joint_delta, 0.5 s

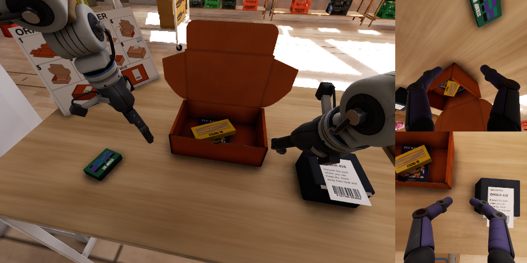R joints 137 16 -110 129 -70 1 -68, 400 -151 136, 50 -1 -87, -1 -100 0, 33, tips 0 -25 146, 0 25 146. L joints 127 33 -111 104 -69 22 32, 434 208 120, 15 -16 -97, 66 75 -2, 76, tips 0 47 146, 0 -46 147. Torso joints 413. Base. Head 9 44. Camera 111 13 446, 71 11 -70, 15 -99 0

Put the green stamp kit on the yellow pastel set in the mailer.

R500499500499500500500501t500499500i500501500 L514746454733480315690500t500500500
